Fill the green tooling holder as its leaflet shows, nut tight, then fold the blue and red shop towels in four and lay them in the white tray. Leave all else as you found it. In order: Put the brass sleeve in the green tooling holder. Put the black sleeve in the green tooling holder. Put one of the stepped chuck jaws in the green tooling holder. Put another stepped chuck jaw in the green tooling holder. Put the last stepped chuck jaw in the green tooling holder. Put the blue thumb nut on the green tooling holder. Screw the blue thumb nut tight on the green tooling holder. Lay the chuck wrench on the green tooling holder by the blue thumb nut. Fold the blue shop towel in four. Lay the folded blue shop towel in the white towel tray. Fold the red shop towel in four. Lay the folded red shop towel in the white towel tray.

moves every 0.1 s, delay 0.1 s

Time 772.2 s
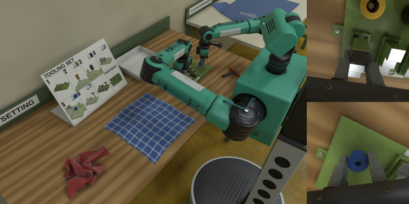C544 R582746591501600499491499400034e672687607 L545744552500600500566500575025e506666470

L500503499
L500503499
L501504499
L501504499
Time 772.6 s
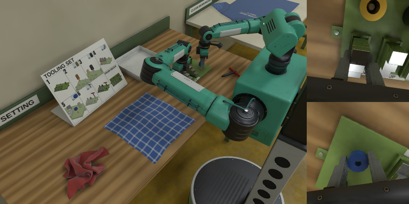C544 R582746591501600499491499400034e672687607 L545746552500600500566500575025e506667471

L500505498
L500505498
L500503498
L500500499
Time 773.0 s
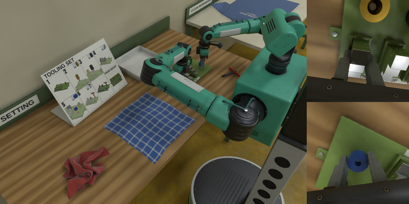C544 R582746591501600499491499400034e672687607 L545749552500600500566500575025e506669471

L500500499
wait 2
L500498499
L500495499
L499490500501499501500
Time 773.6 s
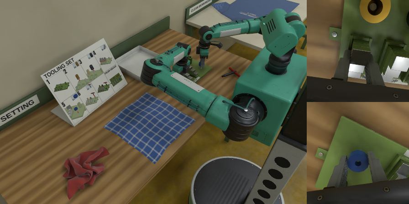C544 R582746591501600499491499400034e672687607 L545749552501600499566500575025e506669471

L499487500
L499488500501500501500
L498490500
hold
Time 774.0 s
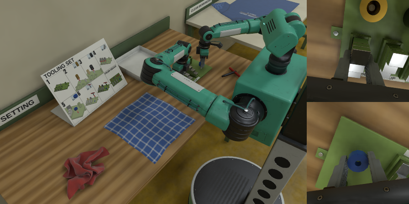C544 R582746591501600499491499400034e672687607 L544746552499600500565500576025e506667471

hold
hold
L502498498
L503498497
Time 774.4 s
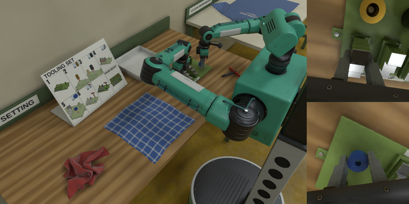C544 R582746591501600499491499400034e672687607 L544745552499600500565500576025e506667470

L502500497
L501501498
L501503498
L501504498e502502503
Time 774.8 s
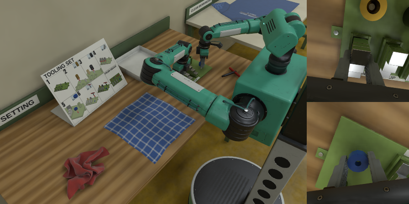C544 R582746591501600499491499400034e672687607 L545747552499600500565500576025e506668470

L500504498e502502503
L500504499e501504502
L500503499e501504502
L500501499
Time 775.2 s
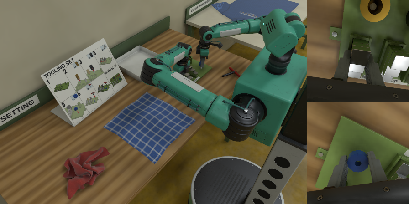C544 R582746591501600499491499400034e672687607 L545749552500600500565500576025e506668471

L500500498500500500500
hold
hold
L501501498501500500518
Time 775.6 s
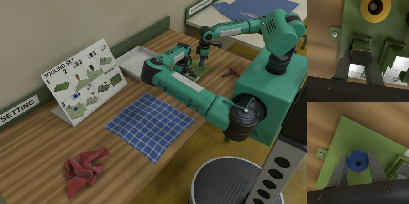C544 R582746591501600499491499400034e672687607 L545749552500600500565500576025e506669471

hold
L500501499
L499499500500500501500
L500499499
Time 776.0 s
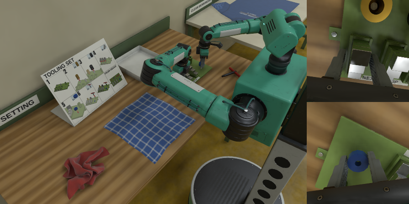C544 R582746591501600499491499400034e672687607 L545750552500600500565500576043e506669471

hold
hold
hold
R501500499
R501502498501500501500
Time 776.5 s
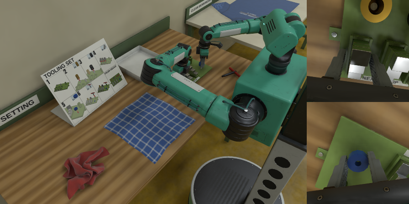C544 R582746591501600499491499400034e672687607 L545750552499600500565500576043e506669471

R501504498
R500504499
R500504499
R500504498
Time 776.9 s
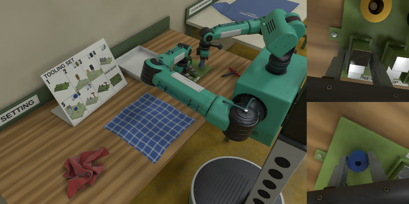C544 R582748591500600500491500400034e673688607 L545750552499600500565500576043e506669471

R500504498
R500505499
R500504499
R500502499
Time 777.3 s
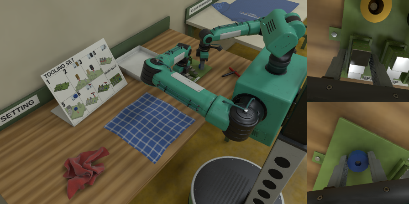C544 R582751591500600500491500400034e673689607 L545750552499600500565500576043e506669471

hold
hold
R500501499500522500500e498499500 L500493499
R500501499500545501500 L500486499
R500501499500553501500 L500476498500501500500
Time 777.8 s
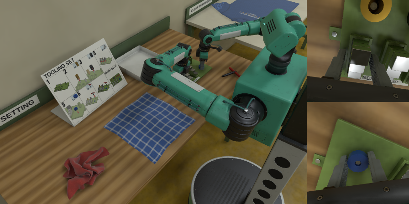C544 R582751591500600500469500405034e673688607 L545748552499600500565500576043e506667471

R500500499500554500500 L500468496500504500503
R500500499500553500500e499500501 L498466491500511500500
R500500500500553500500 L495471484500518500505e493486486
R501500500500554500500 L494482479500525500500e490490483
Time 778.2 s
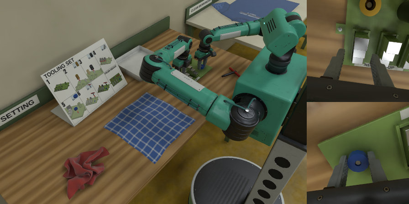C544 R582751590500600500414500448034e673689607 L544737550499600500571500570046e505662468

R501500500500554500500 L493491476500530500505
R501500500500553500500 L493497475499531500500
R502500500500554500500 L493497475499531500504
R502500500500554500500 L493498475500531500500e488502480
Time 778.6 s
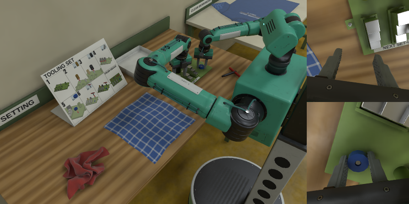C544 R581751590500600500407500536034e673690607 L541731539500600500596500528059e498660456

R502500500500554500500 L493499475500531501505e489501480
R503500500500554500500 L494499475499531501500e489502479
R503500500500553500500 L494499474499532500504e489504478
R503500499500553499500 L493498474500532500500e490504478
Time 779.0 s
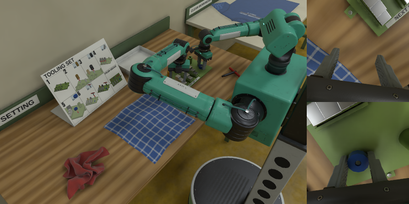C544 R581751591499600500462500593034e673691607 L538731528500600500598500480068e493661447

R503500499500554499500 L493498475500531500505e490505477
R504500499499554499500 L493498475499530500500e492503479
R504500498499553499500 L493498476499529501500
R504500498499553499500 L495499481500523501500
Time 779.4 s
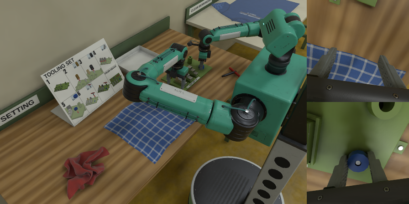C544 R581751591499600500532500595034e673692607 L535731519500600500581500442073e490661439

R503500497499554499500e498502500 L498499487500515500500
R503500497499554500500 L499499493500508500500
R503500497499553500500 L500499497
R503500497499553500500
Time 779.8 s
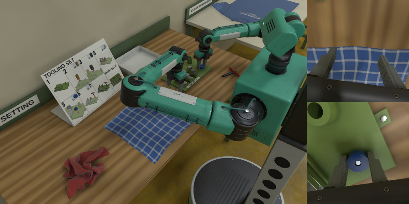C544 R581751591500600501591500542034e673692607 L533731513500600500564500423073e488662433

R502499497499553500500e498502500
R502499497499554500500
R502499497499554500500
R501499497499553500500e499502500
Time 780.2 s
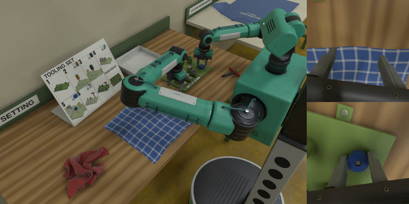C544 R582751591500600500589500454034e673694606 L533731513500600500564500423073e488662433

R501499497499550500500
R501499497500531500500
R501499497500511500500
hold
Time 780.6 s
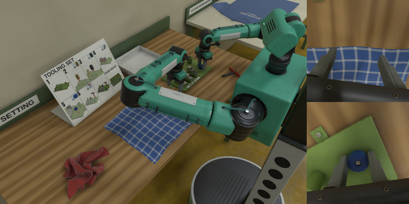C544 R582751591500600500550500413034e673694606 L533731513500600500564500423073e488662433

hold
R500499497500500500520
hold
hold
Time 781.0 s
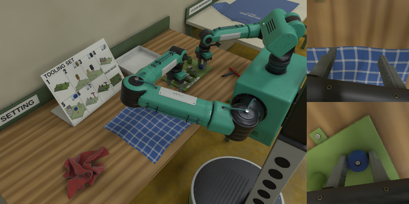C544 R582751591500600500549500413054e673694606 L533731513500600500564500423073e488662433

hold
hold
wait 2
R501500499500496500500
R501500499500479500500
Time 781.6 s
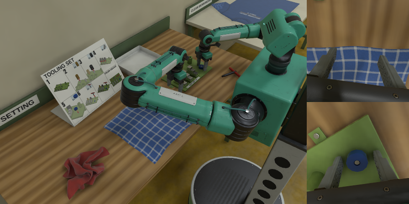C544 R582751591500600500550500413054e673694606 L533731513500600500564500423073e488662433

R500499499500461500500
R500498499500452500500e498496501
R500499499500451500500
R500499499500451500500
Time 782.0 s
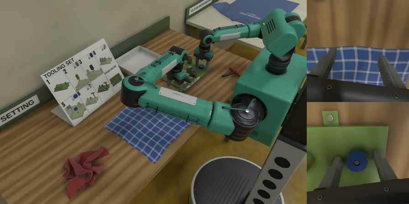C544 R582751591500600500590500456054e673694606 L533731513500600500564500423073e488662433

R500499499500450500500
R500499499500451500500
R500499499500451500500e498496501
R500499498501451500500
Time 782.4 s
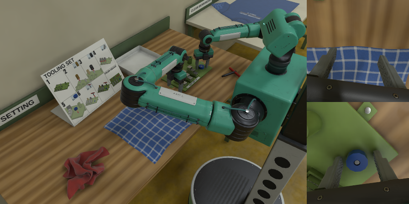C544 R582751591500600500592500539054e673693607 L533731513500600500564500423073e488662433

R501498499501451500500
R501498499500451500500
R500499499500451500500
R500499499500450500500e498496501
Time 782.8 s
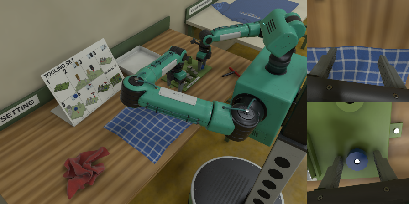C544 R582751591500600500541500591054e673692607 L533731513500600500564500423073e488662433

R500499499500450500500
R500499499500451500500
R500499498501451500500
R500498499501451500500
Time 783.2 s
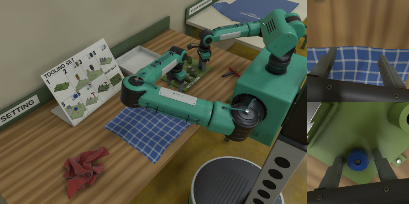C544 R582751591500600500476500597054e673691607 L533731513500600500564500423073e488662433

R501498499500451500500
R501499499500451500500e499495501
R500499499501451500500
R500499498501451500500
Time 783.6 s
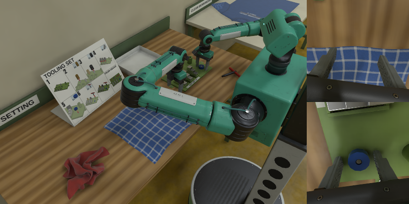C544 R582751591500600500411500546054e673690607 L533731513500600500564500423073e488662433

R500499498500450500500
R500499499500451500500
R500499499500455500500
R500499499500471500500
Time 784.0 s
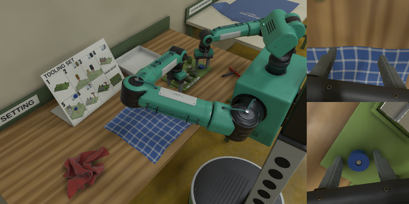C544 R582751591500600500403500474054e673690607 L533731513500600500564500423073e488662433

hold
hold
R501499499500500500460
R501499499500500500460
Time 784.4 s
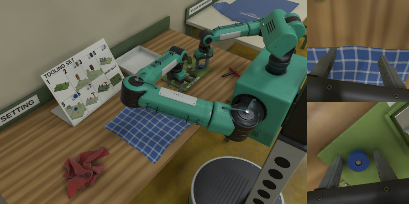C544 R582751591500600500406500465044e673690607 L533731513500600500564500423073e488662433

R500499498500501500460
R501499499500501500490
R501499499500503500490
R501499499501521500490e497499500
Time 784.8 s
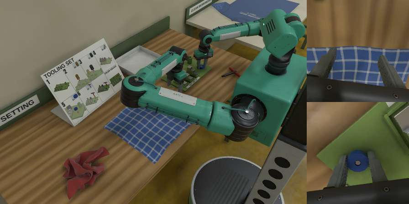C544 R582751591500600499405500467035e673690607 L533731513500600500564500423073e488662433

R501499499500540500500
R501499499500548500500
R502499499500550500500e498500500
R502499499500550500500
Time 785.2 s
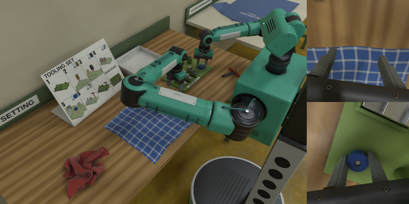C544 R582751591500600500406500533035e673690607 L533731513500600500564500423073e488662433

R502499499500550500500
R502498499500550500500
R502498499500550500500
R502498499500550500500e497501500
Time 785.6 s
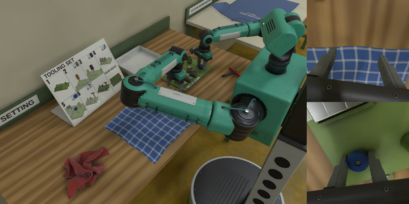C544 R581751591500600500454500589035e673691607 L533731513500600500564500423073e488662433

R502498499499550500500
R502498499499551500500
R502498498500550499500
R502498498499550499500e497501500
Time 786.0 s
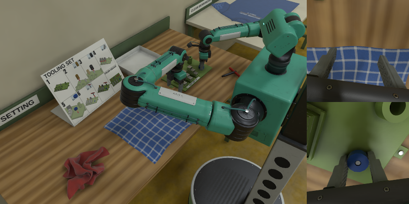C544 R581751591500600500519500598035e673692607 L533731513500600500564500423073e488662433

R502498498499550500500
R503498498500550500500
R502498498499550500500e498502500
R502498498499550500500
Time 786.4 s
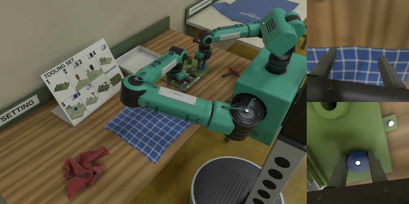C544 R581752591500600501581500558035e673693606 L533731513500600500564500423073e488662433

R502498498499550500500
R502498498499550500500e499501500
R502498498500550500500
R502498498500550500500
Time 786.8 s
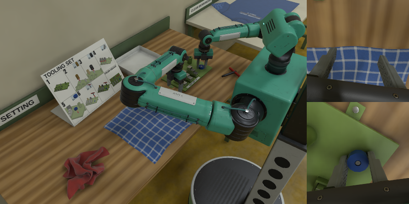C544 R582752591500600500597500477035e673693606 L533731513500600500564500423073e488662433

R502498498500550500500
R502498498500550500500e499501500
R501498498500546500500
R501498498500529500500
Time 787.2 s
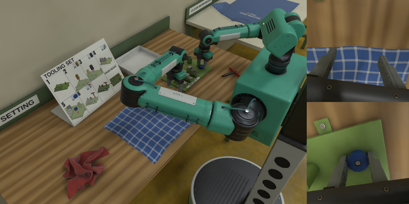C544 R582752591500600500557500418035e673694606 L533731513500600500564500423073e488662433

hold
R501498498500502500500
hold
R501498498500500500511
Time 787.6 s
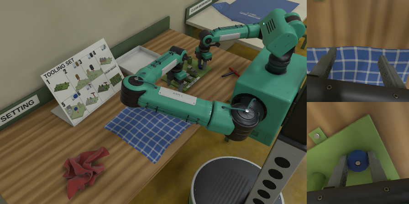C544 R582752591500600500549500413035e673694606 L533731513500600500564500423073e488662433

hold
hold
R500499499
R500499499500497500500
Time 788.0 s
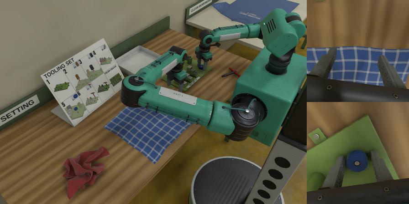C544 R582751591500600500549500413046e673694606 L533731513500600500564500423073e488662433

R500499499500479500500
R500499499500460500500
R500499499500452500500e498497501
R500499498500451500500
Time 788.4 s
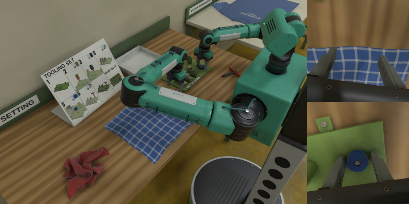C544 R582752591500600500585500448046e673694606 L533731513500600500564500423073e488662433

R501498499500451500500
R501499499500451500500
R500499499500451500500e498497501
R500499498500451500500
